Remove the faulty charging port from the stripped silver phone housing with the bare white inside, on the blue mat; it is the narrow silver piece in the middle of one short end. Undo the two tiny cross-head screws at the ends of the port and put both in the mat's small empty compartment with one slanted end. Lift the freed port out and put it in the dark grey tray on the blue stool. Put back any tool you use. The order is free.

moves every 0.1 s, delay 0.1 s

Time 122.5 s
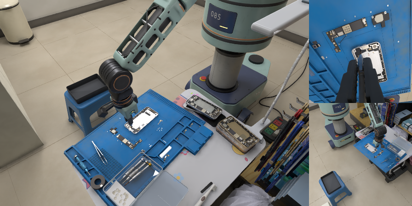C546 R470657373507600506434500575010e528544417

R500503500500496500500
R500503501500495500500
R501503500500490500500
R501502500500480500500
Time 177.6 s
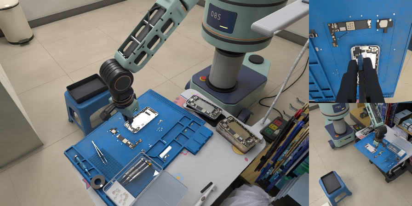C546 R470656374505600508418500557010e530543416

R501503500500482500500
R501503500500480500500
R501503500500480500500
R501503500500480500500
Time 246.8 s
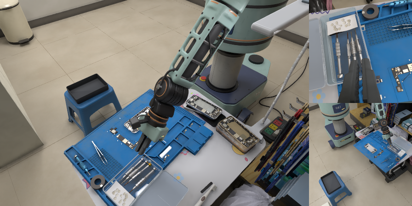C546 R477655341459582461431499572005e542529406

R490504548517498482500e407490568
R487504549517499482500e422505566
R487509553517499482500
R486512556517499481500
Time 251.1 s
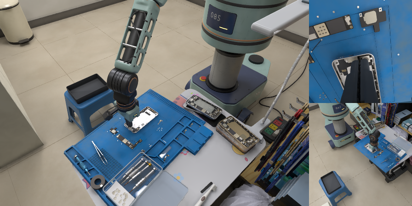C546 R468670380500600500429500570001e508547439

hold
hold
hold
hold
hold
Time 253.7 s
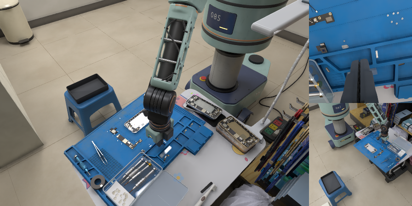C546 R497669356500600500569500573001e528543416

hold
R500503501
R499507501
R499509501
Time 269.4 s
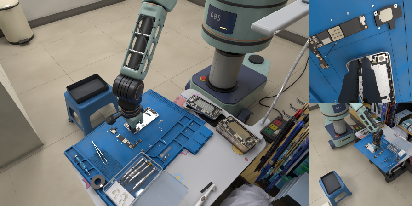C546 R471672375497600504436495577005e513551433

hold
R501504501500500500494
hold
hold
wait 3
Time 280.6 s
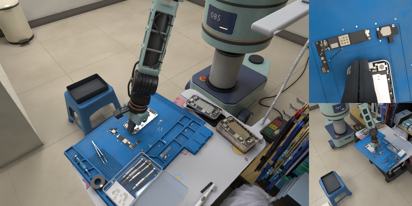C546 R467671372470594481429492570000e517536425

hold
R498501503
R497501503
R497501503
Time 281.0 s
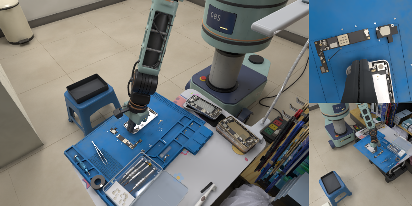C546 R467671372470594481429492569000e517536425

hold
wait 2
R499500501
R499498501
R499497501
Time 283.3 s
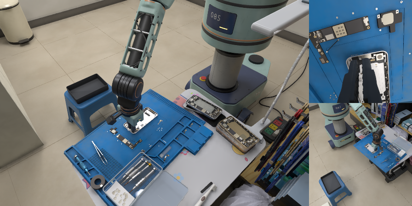C546 R471670375497600503429495570006e511549435

R499505499500508500500
R499505499500507500500
R500504500500505500500
R500504500
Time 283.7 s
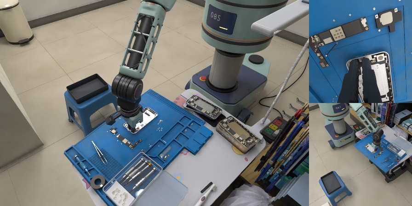C546 R471671375497600504434495575005e513551434

R500505501
R500506501
hold
hold
hold
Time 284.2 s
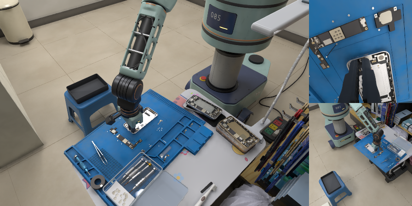C546 R471671375497600503435496576005e513552434

R501501500
R501498500
R501497500500499500500
hold
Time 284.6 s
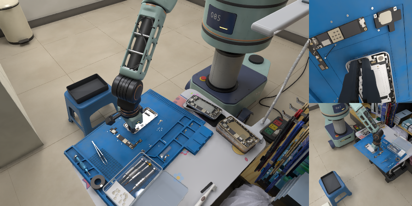C546 R471672375497600504435495576006e513551434

R500499500
R500500500500500500500
R500502500
R500503500
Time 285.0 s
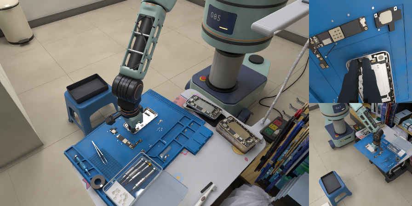C546 R471672375497600504435495576006e513551434

R500503500
R500504500
hold
hold
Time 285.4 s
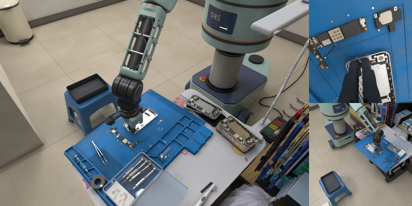C546 R471672375497600504435495576005e513552434

hold
R501504501500500500495
R501505501
hold
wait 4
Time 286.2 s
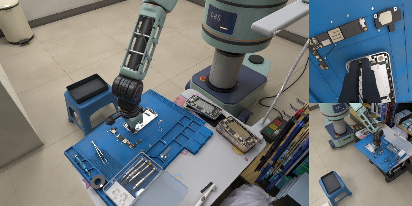C546 R471672375497600504435495576001e513552434

hold
hold
R502503501
R502501501
R502500501
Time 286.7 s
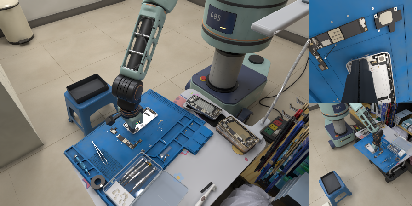C546 R471672375497600504435495576000e513552434

R502500501500499500500
R501500501500495500500
R500500501500492500500
R500500501500489500500
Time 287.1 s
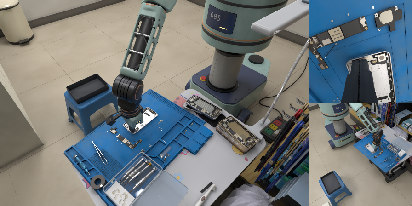C546 R471672375496600503433495574000e512551434

R500500501500491500500
hold
hold
hold
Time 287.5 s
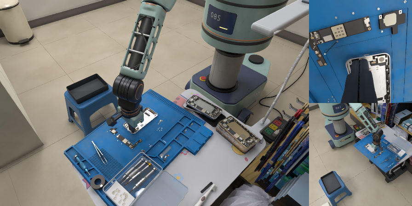C546 R471672375496600503427495568000e512551434

hold
R500498500
R501494500
R501483495497501500500
R502472489494502501518
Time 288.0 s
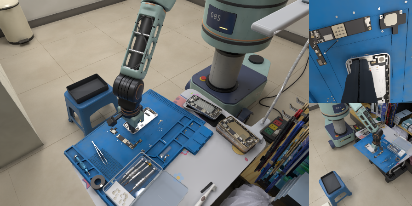C546 R471671375496600503427495568000e511549435

R503467479490502504500
R505469470486502508500
R507474462483501512500
R508479458482501516500
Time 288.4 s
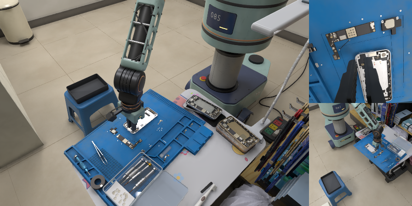C546 R472663369491599493428499570018e510537434

R509482455482501517500
R509485453482501518500
R509487454482500517500
R510488455483500516500
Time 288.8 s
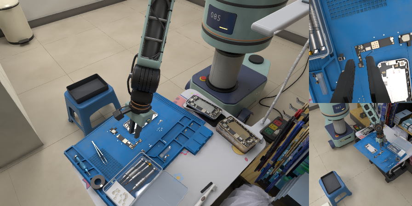C546 R475657354471592473429499571018e522528421

R509488454483500515500
R508488451483501516500e601530443
R506489446482501518500e602549455
R505490443481501519500e596566469
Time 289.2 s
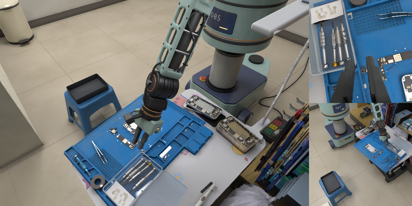C546 R477656343460583461430500571018e549533403

R504496444482500519500
R504503448483500517500
R504510455486499514500
R505514465489499511500
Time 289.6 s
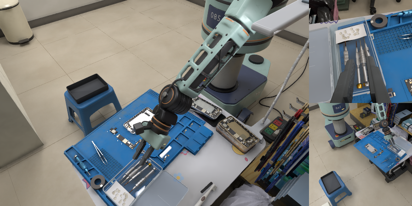C546 R477654327445565448431500572018e569556400

R505513476493500508500
R504510488
R503507495498500502500
hold
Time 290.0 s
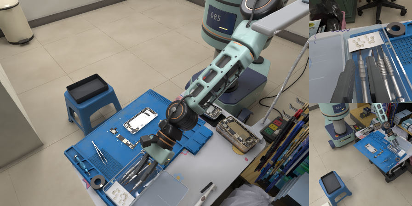C546 R478658319441556443430500572018e572569404

hold
hold
hold
hold
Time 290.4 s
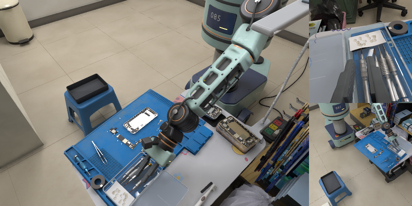C546 R478658319441556442430500572018e572570405

R500507501
R500514502
R500518502
R501518502
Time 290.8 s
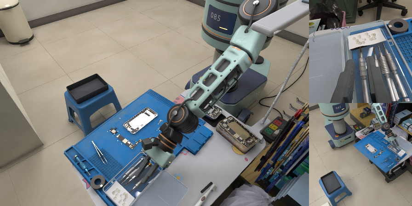C546 R478662319441556442430500572018e571573406

R501514501
R501511501500500500482
R500507500
R499503500
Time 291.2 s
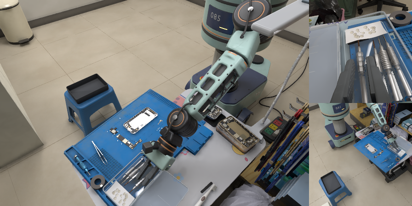C546 R478665319441556442430500572011e569577409

hold
hold
R500501500
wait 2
R501500501
R502499502
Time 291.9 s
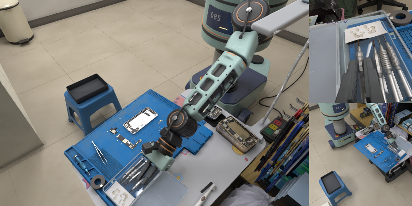C546 R478665319441556442430500572010e569578409

R502494502
R501488502
R500477501501501499500
R500467501502502498500
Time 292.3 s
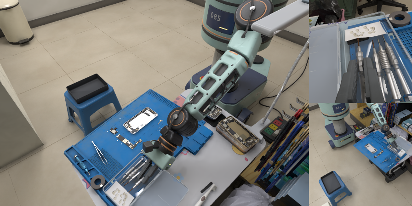C546 R478663320441556442430500572010e571574407

R500460503505504495500
R501459506508507491500
R502465512510510487500
R504472517511511484500
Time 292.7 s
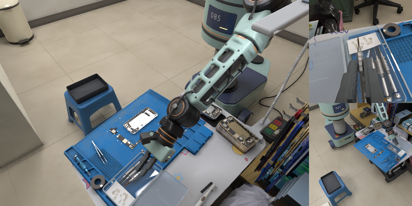C546 R478651322441563450435500576010e570554399

R505479523512512482500
R505483528513513481500
R504487531513513481500
R504489532512513481500
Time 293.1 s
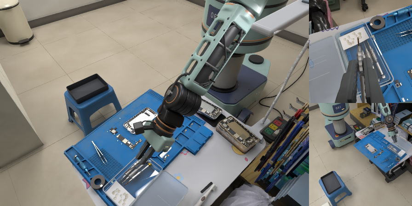C546 R479646329448579466446501584010e557533400

R504492531510514481500
R504494530508516481500
R504495528506517481500
R504496528505519481500
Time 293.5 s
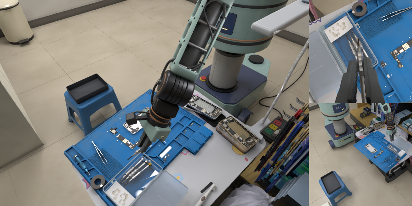C546 R481644338461590481460502592010e544525405

R505497527504519482500
R506498526503519482500
R507498525502519483500e478493514
R507497525502519483500e478495513
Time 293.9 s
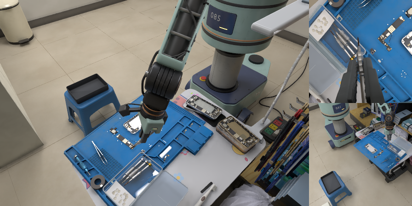C546 R482644347477597491482505598010e536522410

R507497525502519482500e479497513
R507498524503519482500e479499516
R506498524503519482500
R506499522502519482500
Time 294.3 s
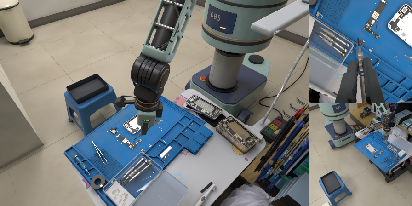C546 R484643354492600496500504600010e530521414

R504499521501519483500
R504499520500519483500
R504500520498519483500
R503501519496518483500
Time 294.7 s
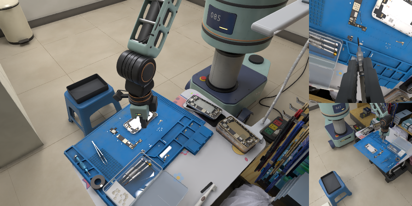C546 R485643360509600497521501598010e522522420

R502503519494518483500
R501504518493518483500
R500506518492518483500
R499508516492519483500
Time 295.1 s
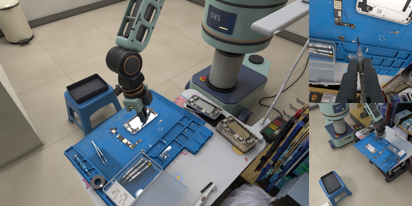C546 R486644365525596487539502592010e514523429

R500512513492519483500
R501515510492518484500
R501517505492516485500
R501518502493514487500
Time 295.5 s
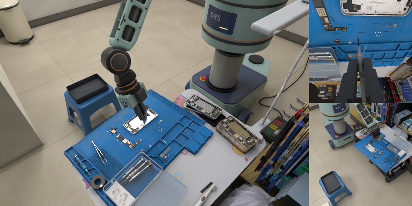C546 R486649369537589473556501583010e506530438

R501520499494512490500
R500521499495509493500
R501517500
R500510500498503498500
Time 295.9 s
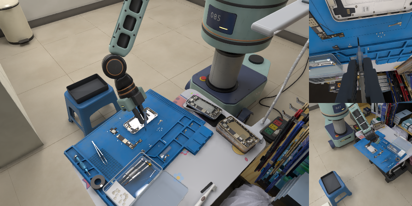C546 R486655369542583464565500576010e504539443

hold
hold
hold
hold
hold
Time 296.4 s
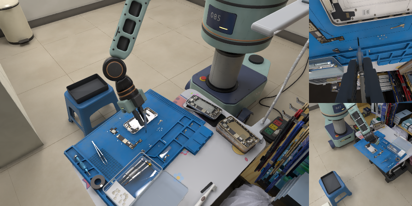C546 R486656369542583463566500575010e503540443

R500501500
R500502500
R500504500
R500505500
R500505500
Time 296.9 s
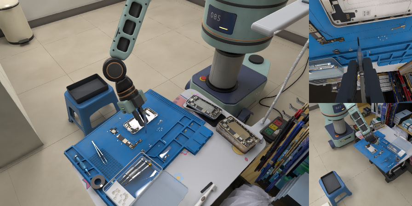C546 R486657369542583463566500575010e504541443

R500505500
R500504500
R501505500
R500500500
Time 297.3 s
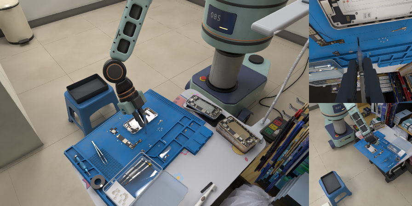C546 R486658369542583463566500575010e504542443

hold
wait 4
R501501500
R500502500501500501500
R500503501504500505500
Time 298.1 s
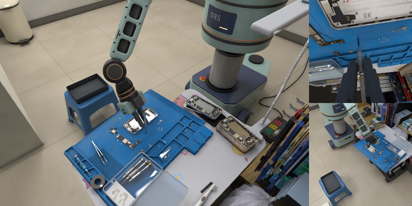C546 R486658369542583463566500575010e504542443

R498504502509500510500
R497504503512500514500
R496504504515500517500
R495504505515500518500
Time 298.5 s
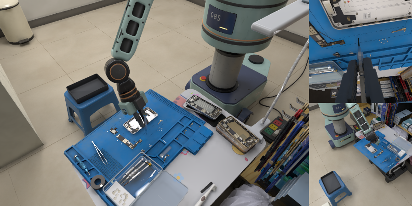C546 R486658369535589470566500575010e507536437

R495504505515500518500
R495503505515500518500
R495503505516500518500
R495503505516500518500
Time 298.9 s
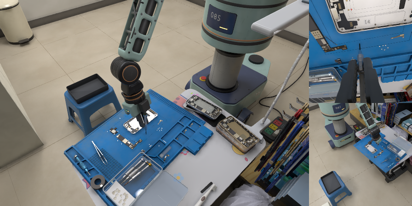C546 R485658370516598486566500575010e515529427

R495502505515500518500
R494502505511500514500
R495502505
R493502506
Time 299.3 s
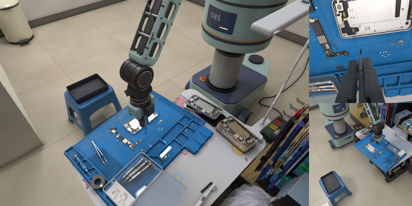C546 R484658371502600498566500575010e524527418

R494502506502500502500
R494502506
R494502506
hold
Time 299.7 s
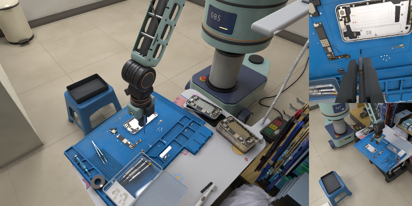C546 R482658372500600499566500575010e524527418

R497502504
hold
hold
R499499502
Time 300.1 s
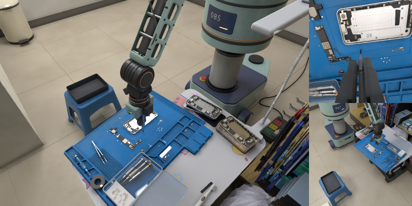C546 R481658373500600499566500575010e524527418

R499496503500504500500
R498492503498523498500
R497489503494544496500
R495490503494562496500
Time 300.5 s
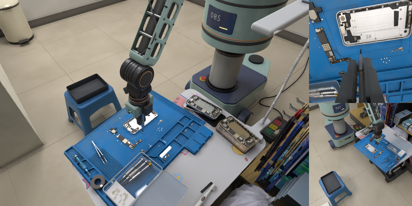C546 R481657373501600499573500568010e524525419

R492494503495571498500e508491494
R491497502498575499500
R489499501499576501500
R487499502500577501500
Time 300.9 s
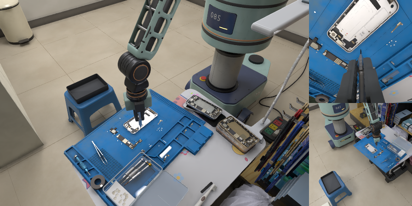C546 R479656374500600493600500502010e527523416

R487499501500577501500
R486499501499577501500
R486499500499577501500
R487499499499577501500
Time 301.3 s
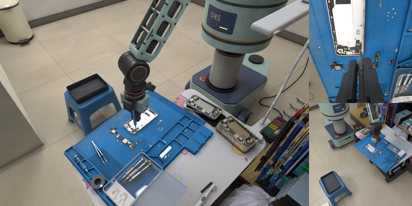C546 R474656375494600496564501423010e533527411

R488500499500577501500e523527487
R491499498500577501500
R493500498500577501500
R496501497499577501500
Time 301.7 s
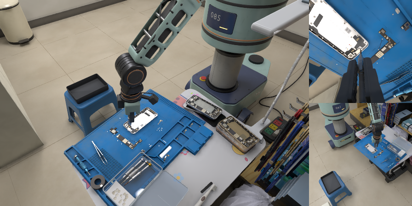C546 R471656375492600501498501400010e539535408

R497501498499577501500
R499502498499577501500
R499501498500573501500
R499501499500555501500
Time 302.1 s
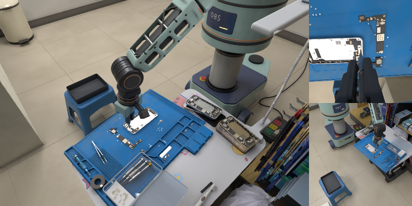C546 R470656374494600506427500432010e541542408

R499500500500533500500
hold
hold
hold
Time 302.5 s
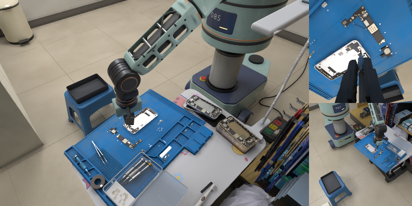C546 R470656374497600508407500464010e540545409

hold
R501501498500497500500
R502501497500493500500
R502502497500488500500
